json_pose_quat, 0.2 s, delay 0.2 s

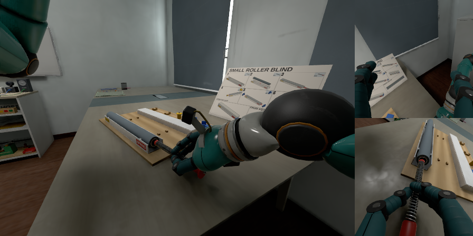R 356 261 51, 4 82 -58, 90 22 37, 1, tips 0 -10 146, 12 1 143, -12 15 147. L 389 255 453, 69 -68 -27, -73 -64 -25, 126, tips 0 75 145, 12 -74 147, -12 -74 147. Base. Head 46 19. Camera 165 67 236, 66 68 -32, 72 -70 0
{"right": {"position": [0.356, 0.261, 0.051], "rotation": [0.231, -0.481, -0.746, -0.399], "gripper": 0.001, "thumb": [0.000, -0.010, 0.146], "index": [0.012, 0.001, 0.143], "middle": [-0.012, 0.015, 0.147]}, "left": {"position": [0.389, 0.255, 0.453], "rotation": [0.154, 0.691, -0.394, 0.586], "gripper": 0.126, "thumb": [0.000, 0.075, 0.145], "index": [0.012, -0.074, 0.147], "middle": [-0.012, -0.074, 0.147]}, "base": [0.000, 0.000, 0.000], "head": [0.801, 0.326]}

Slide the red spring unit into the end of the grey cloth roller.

{"right": {"position": [0.358, 0.271, 0.044], "rotation": [0.226, -0.486, -0.746, -0.395], "gripper": 0.000, "thumb": [0.000, -0.002, 0.142], "index": [0.012, 0.002, 0.144], "middle": [-0.012, 0.001, 0.142]}}
